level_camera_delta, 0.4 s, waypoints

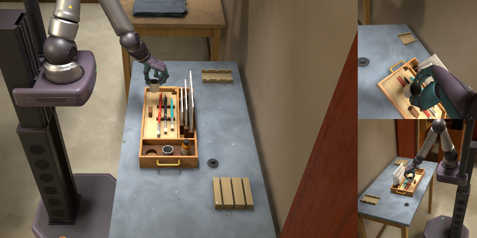R -82 952 1288, -7 99 -8, 95 9 29, 35, tips 15 20 124, 24 70 125, 6 70 125, -10 43 56, -22 42 51. Base. Camera 1108, 1 67 74, 100 -2 0

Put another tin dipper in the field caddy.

R504500337492550499485t501514497i499493498m500493498r500500500l500500500 B500500500
